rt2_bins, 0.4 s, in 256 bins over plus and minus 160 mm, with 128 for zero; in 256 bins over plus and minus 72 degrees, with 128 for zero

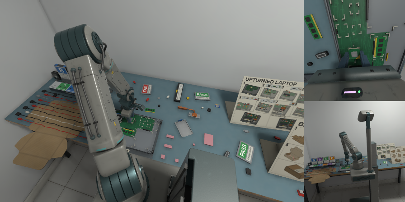R 204 -368 42, 0 0 -100, 0 100 0, 34. Base. Head -74 49. Camera -55 75 771, 18 -64 -75, -96 -27 0

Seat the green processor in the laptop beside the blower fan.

0 129 128 122 128 128 128 190 128 128 128 128 128
